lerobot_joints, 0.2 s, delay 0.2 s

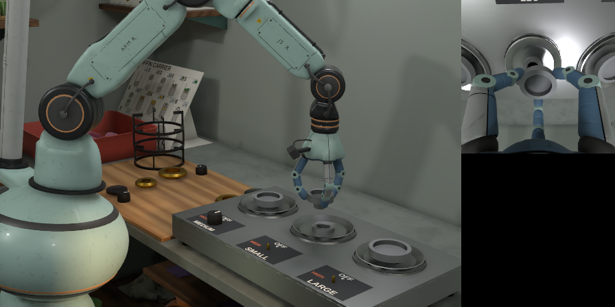R joints 41 33 94 6 49 -104, 387 -349 154, -2 0 -100, 51 86 -1, 53, tips 0 -34 146, 30 18 146, -30 18 145. Torso joints 276. Base. Camera -638 -1339 673, 59 75 -29, 79 -61 1
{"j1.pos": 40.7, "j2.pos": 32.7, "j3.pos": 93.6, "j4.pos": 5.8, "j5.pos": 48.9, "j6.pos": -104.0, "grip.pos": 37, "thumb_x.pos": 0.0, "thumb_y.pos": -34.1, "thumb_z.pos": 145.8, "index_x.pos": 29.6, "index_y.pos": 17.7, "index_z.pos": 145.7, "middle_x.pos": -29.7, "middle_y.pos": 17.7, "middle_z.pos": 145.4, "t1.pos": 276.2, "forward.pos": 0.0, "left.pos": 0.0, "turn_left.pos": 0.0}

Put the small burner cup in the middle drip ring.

{"j1.pos": 41.2, "j2.pos": 36.2, "j3.pos": 92.5, "j4.pos": 5.8, "j5.pos": 46.1, "j6.pos": -104.6, "grip.pos": 27, "thumb_x.pos": 0.0, "thumb_y.pos": -9.5, "thumb_z.pos": 135.7, "index_x.pos": -1.4, "index_y.pos": -1.0, "index_z.pos": 129.3, "middle_x.pos": 1.3, "middle_y.pos": -0.6, "middle_z.pos": 129.6, "t1.pos": 276.2, "forward.pos": 0.0, "left.pos": 0.1, "turn_left.pos": 0.0}
